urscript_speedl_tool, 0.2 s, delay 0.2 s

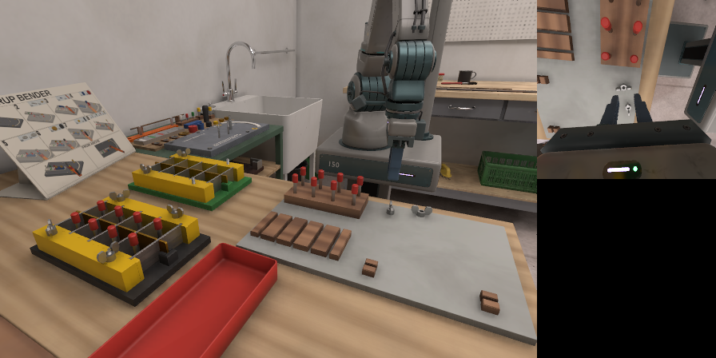R 265 259 616, 0 100 1, 31 -1 95, 27. Base. Camera 371, -1 40 92, 100 3 0

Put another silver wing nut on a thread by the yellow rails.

speedl(in_tool([-0.092, 0.003, 0.116, 0.01, -0.01, -0.02]), a=5)
rq_move(193)
set_base([0.000, 0.000, 0.00])
